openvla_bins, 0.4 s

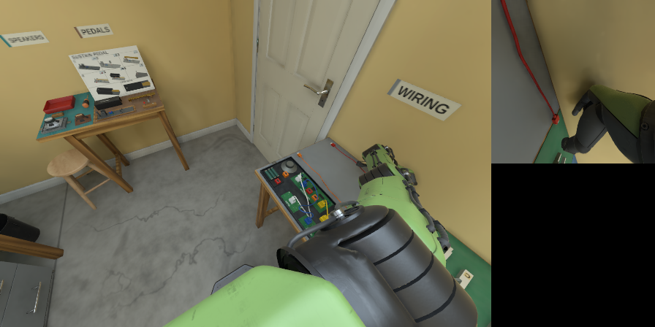R 665 122 691, 29 96 0, 93 -28 24, 31, tips 15 15 124, 15 78 125, 6 44 74, -10 41 66. Base. Head -29 52. Camera 670, 0 -62 -78

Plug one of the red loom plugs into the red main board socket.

128 131 132 129 127 127 82 128 128 128 128 128 128 128 128 128 128 128 128 128 128 128 128 128
